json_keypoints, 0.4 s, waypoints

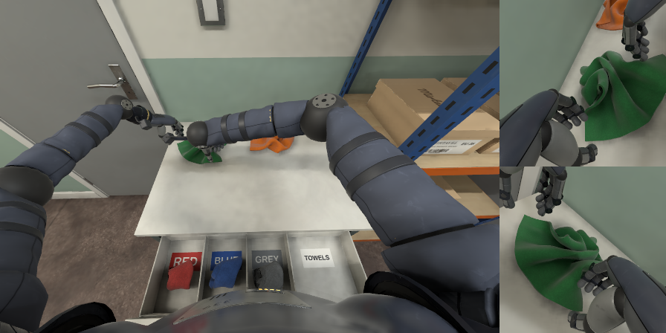R 592 108 853, 0 0 -100, 100 -5 0, 38, tips 15 21 124, 21 73 125, 4 74 126, -12 74 122, -28 76 109. L 685 268 864, 0 -1 -100, -69 73 0, 37, tips 15 -21 124, 21 -73 125, 4 -73 125, -13 -74 122, -27 -76 109. Base. Head -5 52. Camera 125 -6 1355, 61 -5 -79, -9 -100 0
{"right": {"points": [591.7, 108.0, 972.9, 562.8, 109.0, 852.9, 620.6, 106.2, 852.9], "thumb": [15.2, 20.6, 124.4], "index": [21.1, 73.2, 125.2], "middle": [3.8, 73.7, 125.6], "ring": [-12.3, 74.3, 121.9], "little": [-27.7, 76.1, 109.1]}, "left": {"points": [685.4, 269.4, 984.2, 665.7, 289.3, 864.1, 704.8, 247.7, 864.3], "thumb": [15.2, -21.0, 124.1], "index": [20.8, -72.9, 125.0], "middle": [4.0, -73.3, 125.3], "ring": [-12.6, -74.3, 121.8], "little": [-27.2, -75.8, 109.4]}, "base": [0.0, 0.0, 0.000], "head": [-0.088, 0.907]}

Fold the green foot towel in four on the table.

{"right": {"points": [593.1, 108.5, 939.2, 569.6, 109.3, 818.1, 627.2, 105.8, 820.6], "thumb": [15.2, 20.8, 124.4], "index": [21.1, 73.8, 125.1], "middle": [3.9, 74.3, 125.9], "ring": [-12.4, 75.0, 121.9], "little": [-27.6, 76.0, 109.1]}, "left": {"points": [691.7, 264.5, 937.5, 677.8, 284.0, 816.4, 710.2, 236.5, 818.8], "thumb": [15.3, -20.6, 124.2], "index": [20.7, -73.5, 125.1], "middle": [4.0, -73.5, 125.4], "ring": [-12.6, -74.6, 121.7], "little": [-27.2, -75.6, 109.4]}, "head": [-0.086, 0.907]}
